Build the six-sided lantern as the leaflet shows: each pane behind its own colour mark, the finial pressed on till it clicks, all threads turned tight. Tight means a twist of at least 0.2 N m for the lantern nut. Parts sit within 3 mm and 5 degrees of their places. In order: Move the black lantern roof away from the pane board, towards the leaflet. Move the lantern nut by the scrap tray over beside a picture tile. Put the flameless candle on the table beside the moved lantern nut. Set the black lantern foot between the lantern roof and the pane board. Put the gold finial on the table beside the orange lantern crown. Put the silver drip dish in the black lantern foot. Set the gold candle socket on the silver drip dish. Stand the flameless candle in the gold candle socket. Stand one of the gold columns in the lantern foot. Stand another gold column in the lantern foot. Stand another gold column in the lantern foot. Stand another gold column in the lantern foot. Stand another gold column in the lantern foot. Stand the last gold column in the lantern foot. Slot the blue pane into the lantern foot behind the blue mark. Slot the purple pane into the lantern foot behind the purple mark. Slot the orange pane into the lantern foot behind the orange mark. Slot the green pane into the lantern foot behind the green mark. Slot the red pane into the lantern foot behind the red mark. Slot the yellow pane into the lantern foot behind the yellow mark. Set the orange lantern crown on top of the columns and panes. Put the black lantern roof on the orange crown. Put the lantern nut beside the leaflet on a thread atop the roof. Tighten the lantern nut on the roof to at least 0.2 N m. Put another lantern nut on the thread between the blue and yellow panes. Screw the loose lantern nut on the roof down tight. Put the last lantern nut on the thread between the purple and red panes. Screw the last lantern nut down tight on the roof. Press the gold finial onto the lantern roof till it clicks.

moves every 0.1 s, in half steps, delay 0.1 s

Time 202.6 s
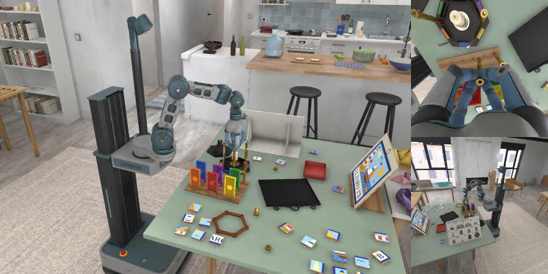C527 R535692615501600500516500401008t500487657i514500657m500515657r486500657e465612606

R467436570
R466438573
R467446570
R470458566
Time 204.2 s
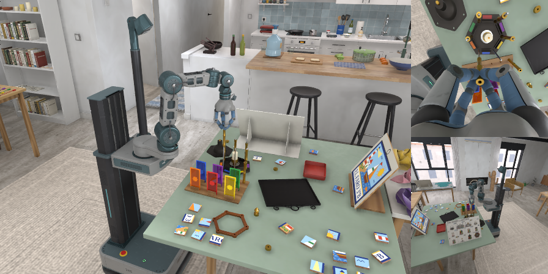C527 R525679638501600499516499401008t500487657i514500657m500515657r486500657e457609612

R498510501
R498510501e502502493
R500510500
hold
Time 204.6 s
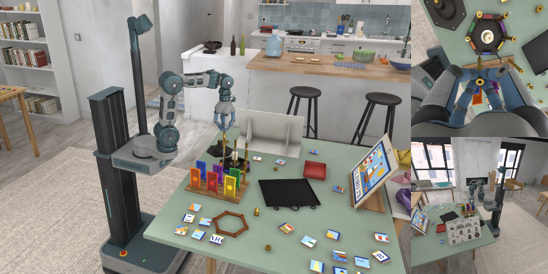C527 R524682638501600499516499401008t500487657i514500657m500515657r486500657e457610612

hold
hold
hold
R500524500
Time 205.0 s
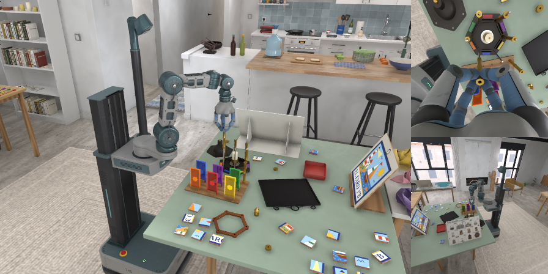C527 R524682638501600499516499401008t500487657i514500657m500515657r486500657e457610612

R500552500
R500578500
R500594500
R500602500
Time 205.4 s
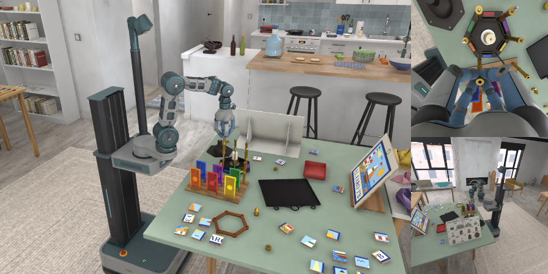C527 R524698638500600499516499401008t500487657i514500657m500515657r486500657e461611613

R500598500
R498576499
R498552499
R500526500t500513493i478501487m500478486r522501487
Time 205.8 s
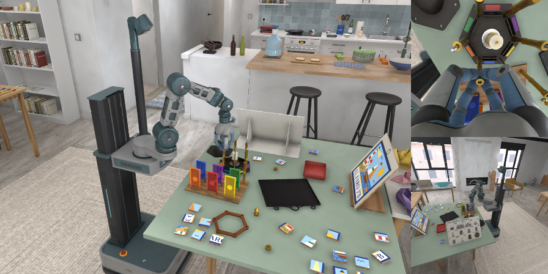C527 R524714638500600499516499401008t500487657i514500657m500515657r486500657e466612615

R500508500
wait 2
Rt500510495i483501491m500483491r517501491
Rt500503498i494500497m500494497r506500497
Rt500499500i501500500m500501500r499500500
Rt500497500i503500500m500503500r497500500
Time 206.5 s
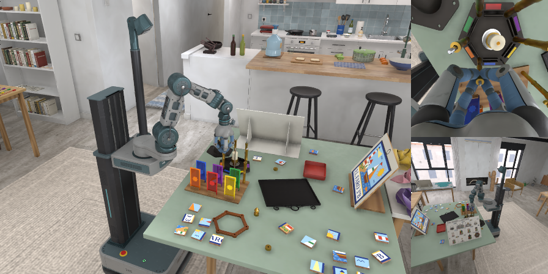C527 R524715638501600499516499401011t500486657i515500658m500516657r485500658e467613615

Rt500495500i505500500m500505500r495500500
Rt500491500i509500500m500509500r491500500
Ri507500500m500506500r493500500
Ri504500500m500503500r496500500
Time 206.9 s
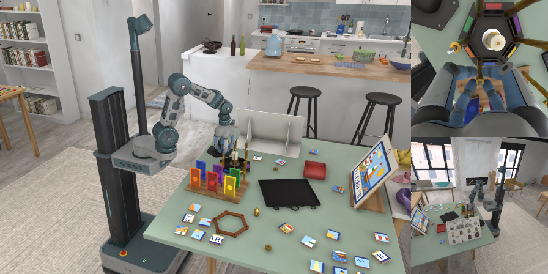C527 R524716638501600499516499401027t500478657i523500658m500523657r478500658e467613615

R500496500
R500476500
R502452499502500501500
R501428498
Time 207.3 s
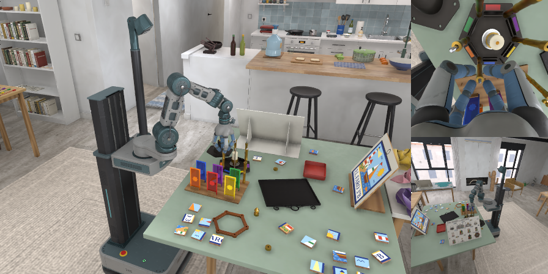C527 R524711638500600500516500401028t500476657i524500658m500524657r477500658e465612614

R505414494
R513422481
R525440465
R538470447
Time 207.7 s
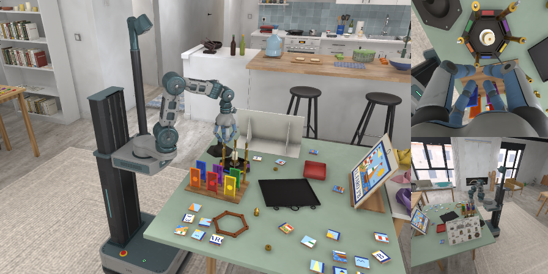C527 R527695634500600500516500401028t500476657i524500658m500524657r477500658e461610611

R548496431
R556516423
R557524420e548522477
R557528420
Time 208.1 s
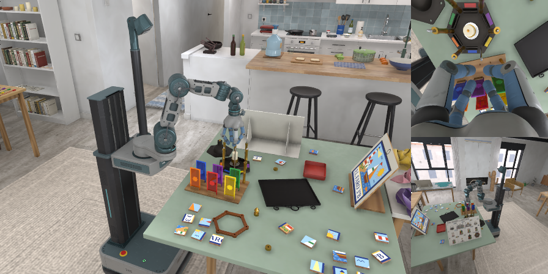C527 R538696618499600500516500401028t500476657i524500658m500524657r477500658e469614608

R556528421
R551532433
R542534446
R525536465
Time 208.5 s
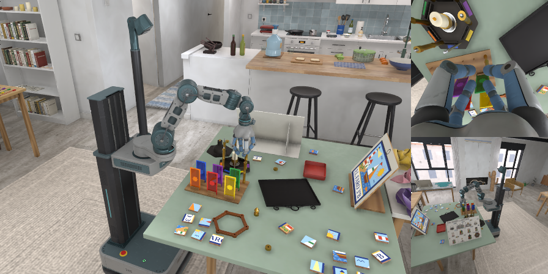C527 R549703604499600500516500401028t500476657i524500658m500524657r477500658e480619604

R512536484
R503524495
hold
hold
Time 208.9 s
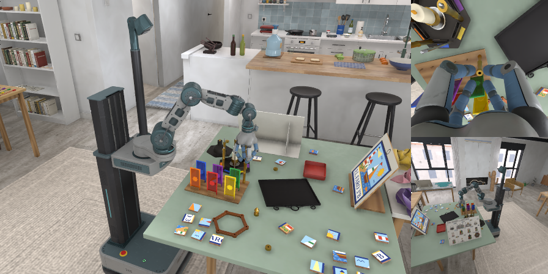C527 R551708601500600500516500401028t500476657i524500658m500524657r477500658e482621603

hold
R500516500
R500534500
R500540500
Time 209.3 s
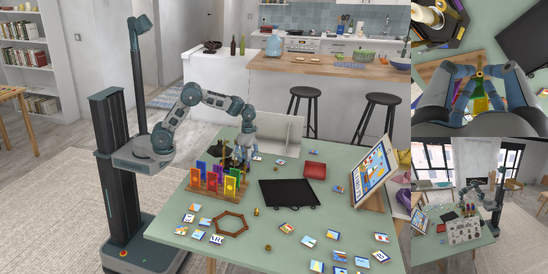C527 R550712601500600500516500401028t500476657i524500658m500524657r477500658e483621603

R500534500
R500520500
hold
hold
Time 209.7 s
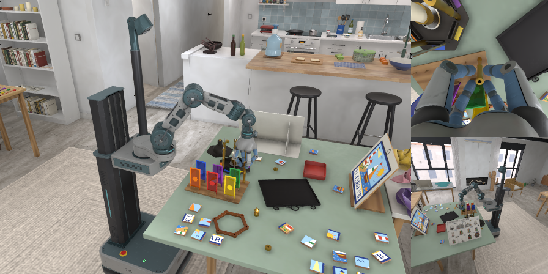C527 R551716601500600500516500401028t500476657i524500658m500524657r477500658e484622603

Rt500504500i495500500m500495500r505500500
hold
Rt500504500i495500500m500495500r505500500
Rt500504500i495500500m500495500r506500500
Rt500504500i495500500m500495500r505500500
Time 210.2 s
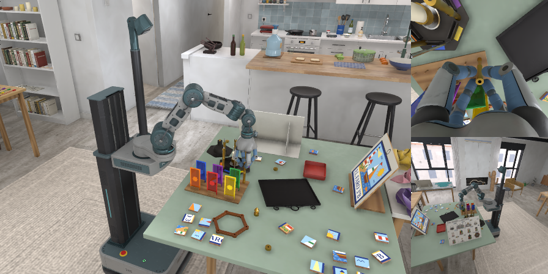C527 R551716601500600500516500401019t500480657i519500658m500519657r482500658e484622603

Rt500504500i495500500m500495500r506500500
Rt500505500i497500500m500495500r501500500
Rt500505500i500500499m500500499
Rt500504497i490500495m500491495r510500495
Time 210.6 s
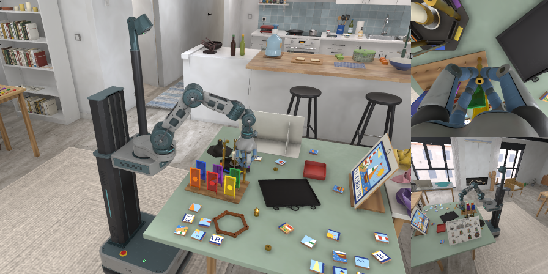C527 R551716601500600500516500401012t500485658i516500658m500516658r484500659e484622603

Rt500509494i482500490m500482490r519500490
hold
hold
R500494500
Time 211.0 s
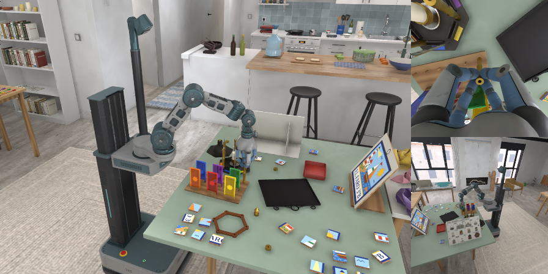C527 R551716601500600500516500401009t500486656i514500657m500514657r486500658e484622603

R500474500i483500491m500483491
R499452502i482500490r518500490
R495428510t500509495m500482490
R491412519t500510494i480500488m500480488r521500488
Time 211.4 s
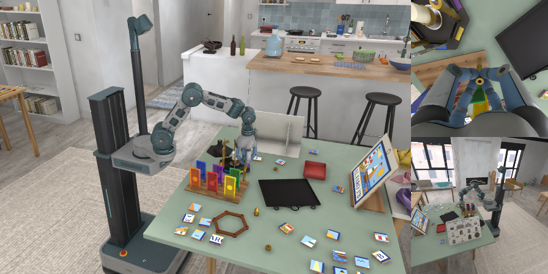C527 R550709602500600500516500401009t500486656i514500657m500514657r486500658e481620603

R488408531t500512493i478500487m500478487r523500486
R483410541i477501487
R479414550
R477418555i478501487r523501486
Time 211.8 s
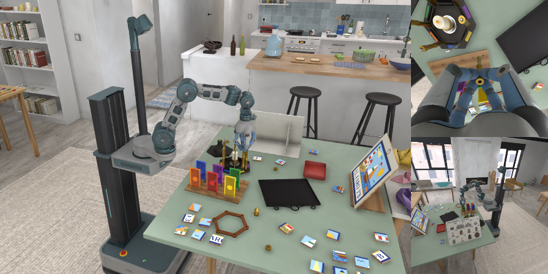C527 R547690609501600500516500401009t500487656i514500657m500514657r486500658e474615607

R475422557
R475426556
R476446553e487494512
R481472548
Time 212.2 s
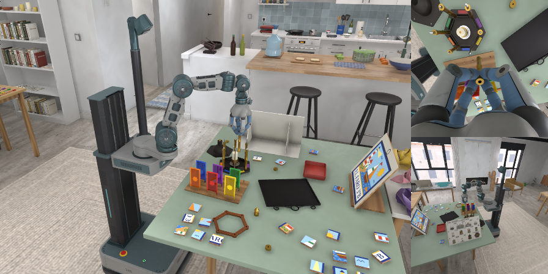C527 R542674621501600500516500401009t500487656i514500657m500514657r486500658e470613611

R486500531
R493518519
R498516509
hold
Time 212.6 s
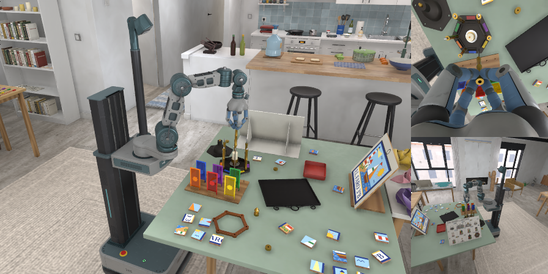C527 R540674627500600500516500401009t500487656i514500657m500514657r486500658e469612612

Rt500511494i478501486m500477486r523501485
Ri478501486r523501485
R499500498i478501486r523501486
R499504498i478501487r523501486
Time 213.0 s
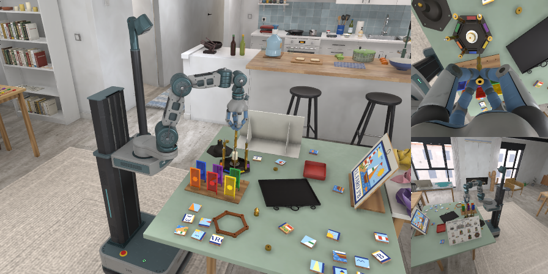C527 R540675627500600500516500401009t500486656i514500657m500514657r487500657e469612612

R499508498498500499500i478501487r523501486
R498510501496500499500i478501487r523501486
R498510501i478501487r523501486
R498510501i478502487r523502486
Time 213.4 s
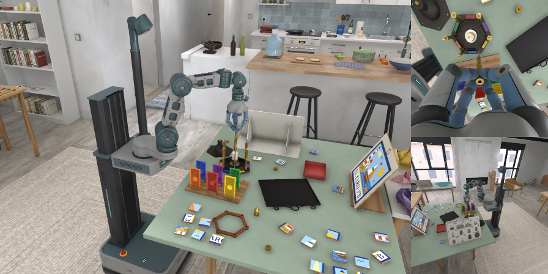C527 R540676627500600498516498401009t500486656i514500657m500514657r487500657e469612613

R494508500i478502487r523502486
R490506503498500499500i478502487r523502486
R490506503i478502487r523502486
R494508502i478502487r523502486
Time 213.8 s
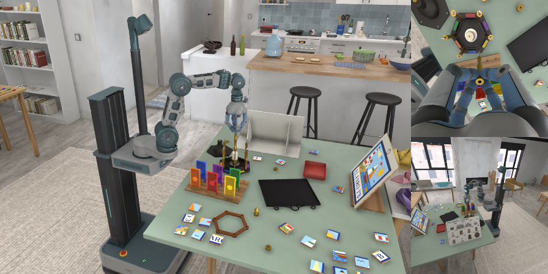C527 R538678627501600497516497401009t500486656i514500657m500514657r487500657e467612613

R498510499i478502487r523502486
R500510500i478502487r523502486
R500508500i478502487r523502486
Ri478502487r523502486
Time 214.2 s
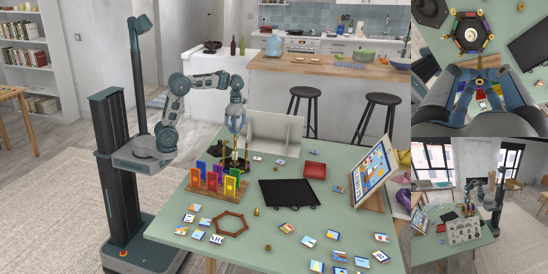C527 R538680627501600497516497401009t500486656i514500657m500514657r487500657e467612613

Ri478502487r523502486
R500500500i478502487r523502486
Ri478502487r523502486
R502504499i478502487r523502486
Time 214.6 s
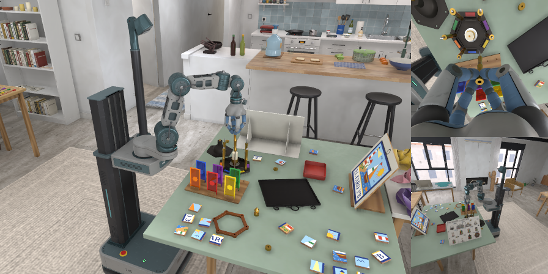C527 R538681627501600497516497401009t500486656i514500657m500514657r487500657e467612613

R506512498i478502487r523502486
R506524500i478502487r523502486
R504540501i478502487r523502486
R502560499t500510495i478502487r523502486
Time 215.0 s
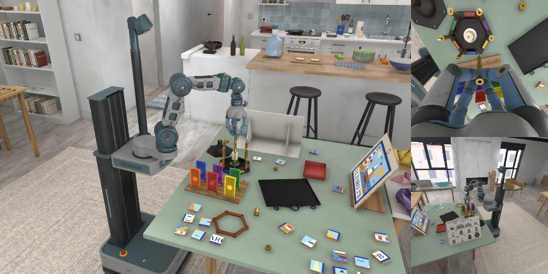C527 R539686627501600497516497401009t500486656i514500657m500514657r487500657e469613613

R502584499i478502487r523502486
R502596499i478502487r523502486
R500598500i478502487r523502486
R500586500i478502487r523502486
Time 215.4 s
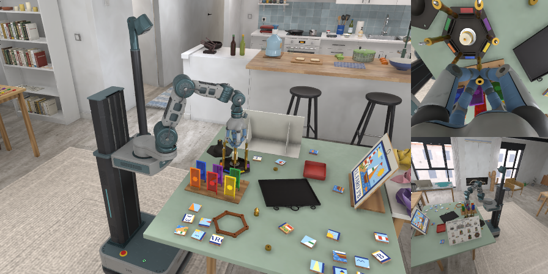C527 R540706627500600497516497401009t500486656i514500657m500514657r487500657e474615613

R500564500i478502487r523502486
R500540500i478503487r523502486
Ri478503487r523503486
R498502501i478503487r523503486
